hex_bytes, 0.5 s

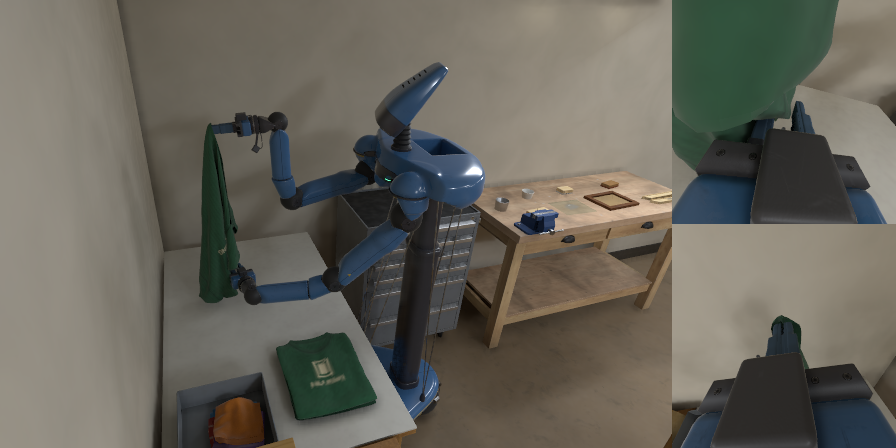R -415 446 1505, -97 7 -25, -25 0 97, 2. L -396 1051 1524, -50 4 87, 87 0 50, 27. Base. Camera 1206, 1 48 88, 100 -3 0

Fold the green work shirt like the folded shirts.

800800800800800800F71800800800800800800B68800800800
